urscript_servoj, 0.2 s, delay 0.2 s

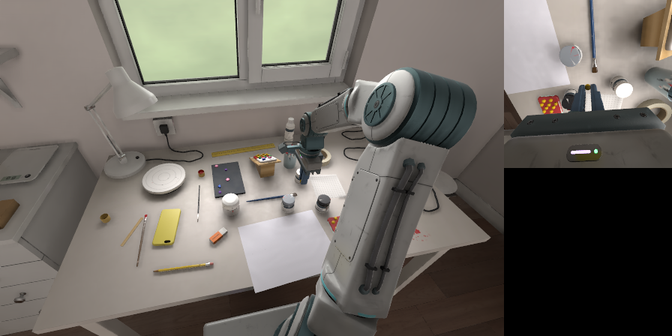R joints 42 28 30 106 -18 51 87, 517 -153 858, 0 0 -100, 100 -1 0, 10. Torso joints 403. Base. Head -11 42. Camera 5 134 1421, 72 -14 -67, -20 -98 0
servoj([0.7382, 0.4827, 0.5320, 1.8556, -0.3102, 0.8854, 1.5256])
rq_move(233)
set_torso([0.403])
set_base([0.000, 0.000, 0.0000])
set_head([-0.1967, 0.7396])

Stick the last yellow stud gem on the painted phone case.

servoj([0.9453, 0.4446, 0.5277, 1.9798, -0.3113, 0.7971, 1.3446])
rq_move(244)
set_base([0.000, 0.000, 0.0003])
